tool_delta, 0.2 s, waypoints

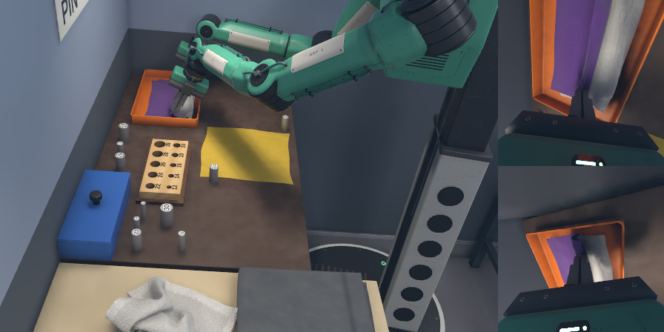R -154 861 1608, -41 91 -1, 91 41 0, 2. L -153 862 1433, -41 91 0, 91 41 1, 2. Base. Camera 899, 5 60 80, 100 -8 0

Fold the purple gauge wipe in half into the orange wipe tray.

R500502501500500500502 L500501500500500500502 B500500500
